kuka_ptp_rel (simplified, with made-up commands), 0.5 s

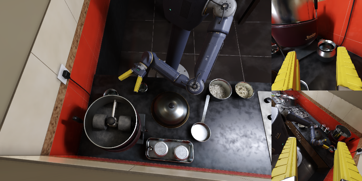R joints 12 115 30 127 -29 60 -61, 320 -211 649, 24 83 -50, 97 -18 17, 110. L joints 56 20 -86 113 18 -111 -55, 653 19 165, 97 0 -25, 2 -100 5, 110. Camera 892 401 1157, -24 -29 -93, -66 75 -7

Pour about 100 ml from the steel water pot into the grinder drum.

L: PTP_REL {A1 -2.91, A2 -15.49, A3 4.51, A4 -16.90, A5 1.11, A6 -12.06, A7 2.53}
